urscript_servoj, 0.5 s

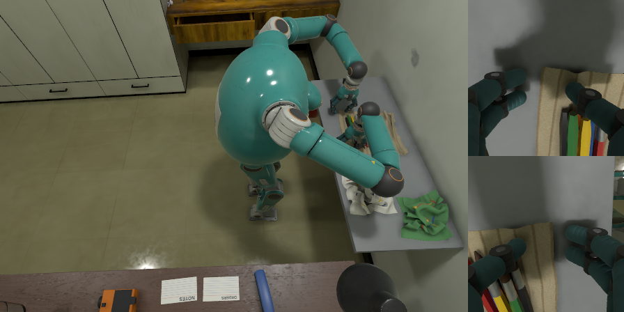R joints 72 48 -73 121 -106 87 93, 343 -106 856, 0 -1 -100, -99 10 0, 38, tips 0 -28 145, 12 27 147, -12 26 146. L joints 69 49 -69 118 -106 88 77, 362 113 856, 0 -1 -100, 100 -9 0, 38, tips 0 28 146, 12 -27 147, -12 -27 147. Torso joints 482. Base. Camera -124 -741 1840, -3 53 -85, 100 -2 -5
servoj([1.2644, 0.8457, -1.2701, 2.1097, -1.8493, 1.5193, 1.6145]) # right
rq_move(179) # right
set_thumb([0.000, -0.028, 0.145]) # right
set_index([0.012, 0.027, 0.147]) # right
set_middle([-0.012, 0.026, 0.146]) # right
servoj([1.2120, 0.8566, -1.1971, 2.0595, -1.8565, 1.5342, 1.3389]) # left
rq_move(179) # left
set_thumb([0.000, 0.028, 0.146]) # left
set_index([0.012, -0.027, 0.147]) # left
set_middle([-0.012, -0.027, 0.147]) # left
set_torso([0.482])
set_base([0.000, 0.000, 0.0000])

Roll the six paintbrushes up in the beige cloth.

servoj([1.2546, 0.8424, -1.2773, 2.1036, -1.8628, 1.5112, 1.6103]) # right
rq_move(178) # right
set_index([0.012, 0.027, 0.146]) # right
set_middle([-0.012, 0.027, 0.146]) # right
servoj([1.2037, 0.8527, -1.2040, 2.0529, -1.8689, 1.5266, 1.3351]) # left
